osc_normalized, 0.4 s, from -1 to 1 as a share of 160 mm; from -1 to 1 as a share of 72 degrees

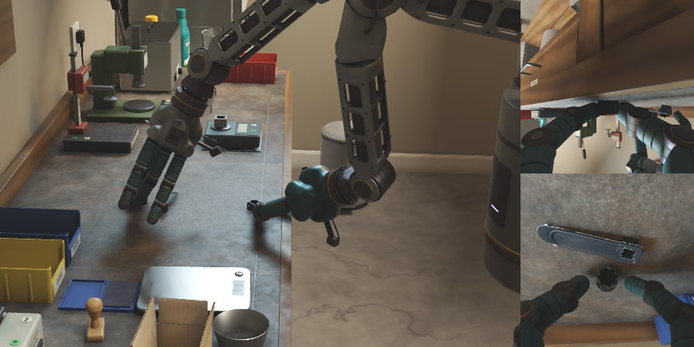R 992 -105 43, 46 9 -88, -7 100 6, 55, tips 0 -43 232, 37 160 210, 0 40 234, -37 165 206. L 681 -72 21, 62 -60 -50, 70 71 2, 20, tips 0 26 231, 37 -157 213, 0 -22 233, -37 -157 213. Camera 656 1803 910, 2 -92 -39, -100 -3 2

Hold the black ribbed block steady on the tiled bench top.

[0.020, 0.003, -0.062, 0.000, 0.000, 0.000, 0.45, 0.000, 0.000, 0.000, 0.000, 0.012, -0.007, 0.000, 0.000, 0.000, 0.000, 0.000, 0.000, 0.000, 0.001, 0.000, 0.000, 0.000, 0.000, 0.96, 0.000, -0.015, -0.007, 0.000, 0.068, 0.050, 0.000, 0.022, -0.011, 0.000, 0.080, 0.054]
